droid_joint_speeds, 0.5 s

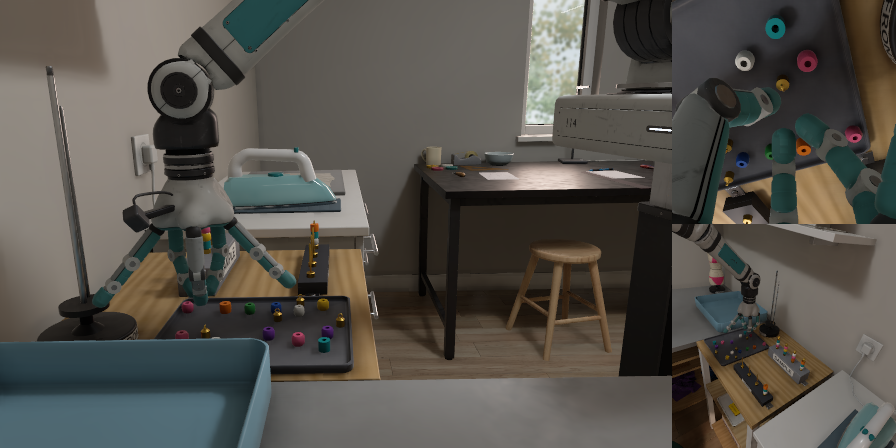R joints -2 60 70 0 50 87, 720 23 73, 0 0 -100, 9 -100 0, 18, tips 0 -18 147, 113 -37 129, 10 13 147, -10 14 147, -111 -36 131. Torso joints 748. Base. Camera 632 669 313, -14 -96 -24, -99 15 -2

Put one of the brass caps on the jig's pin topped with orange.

[0.00, 0.16, -0.06, 0.00, -0.10, 0.00, 0.88, 0.000, 0.000, 0.000, 0.000, 0.000, 0.000, 0.000, 0.000, 0.000, 0.000, 0.000, 0.000, 0.000, 0.000, 0.000, 0.000, 0.000, 0.000, 0.000]
